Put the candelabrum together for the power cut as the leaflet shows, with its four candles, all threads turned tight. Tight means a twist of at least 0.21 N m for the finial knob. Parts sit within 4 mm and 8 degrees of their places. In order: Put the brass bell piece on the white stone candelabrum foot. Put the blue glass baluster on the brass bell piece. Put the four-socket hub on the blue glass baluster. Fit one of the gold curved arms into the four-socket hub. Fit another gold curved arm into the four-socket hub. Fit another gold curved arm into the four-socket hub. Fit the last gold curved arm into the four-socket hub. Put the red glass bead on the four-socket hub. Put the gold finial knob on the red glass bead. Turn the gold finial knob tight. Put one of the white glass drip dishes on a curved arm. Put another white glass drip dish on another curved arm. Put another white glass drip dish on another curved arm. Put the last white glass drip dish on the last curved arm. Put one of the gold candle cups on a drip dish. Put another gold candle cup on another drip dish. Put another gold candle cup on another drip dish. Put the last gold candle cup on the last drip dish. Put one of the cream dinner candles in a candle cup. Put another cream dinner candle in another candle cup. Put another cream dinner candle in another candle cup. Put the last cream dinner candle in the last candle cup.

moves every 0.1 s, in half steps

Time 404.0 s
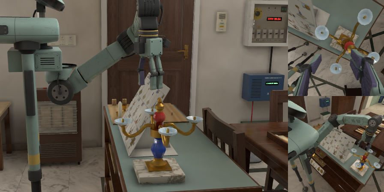C512 R502551548503600503558501418071e485523626

R483500624
R487510624500500504500
R488514622
R489516623e478530611
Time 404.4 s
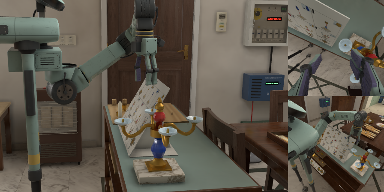C512 R499554574502600502558501418071e483525652

R489518623e473538609
R489516619e467538601
R486516622e458540601
R485514625501500502500e434526603
